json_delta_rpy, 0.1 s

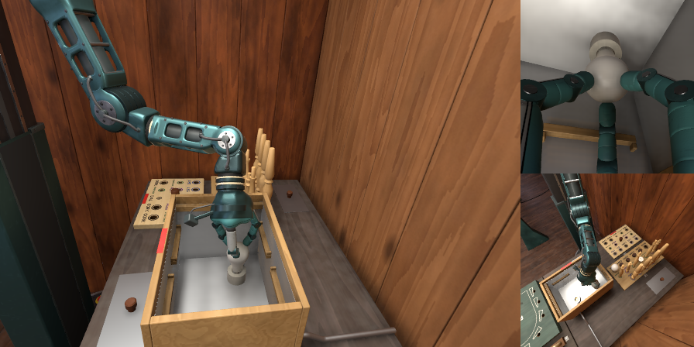R 468 -171 121, 13 10 -99, 12 99 11, 31, tips 0 -24 152, 21 12 152, -20 12 152. Base. Camera 436 -672 557, 13 89 -44, 99 -10 8

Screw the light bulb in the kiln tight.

{"arm": {"position": {"x": 0.1, "y": -0.1, "z": -0.4}, "rotation": {"roll": 1.5, "pitch": 1.1, "yaw": -11.7}, "grip": 0.10, "thumb": {"thumb_x": 0.0, "thumb_y": 1.0, "thumb_z": -0.5}, "index": {"index_x": -1.5, "index_y": -1.0, "index_z": -0.1}, "middle": {"middle_x": 1.5, "middle_y": -1.0, "middle_z": -0.5}}}
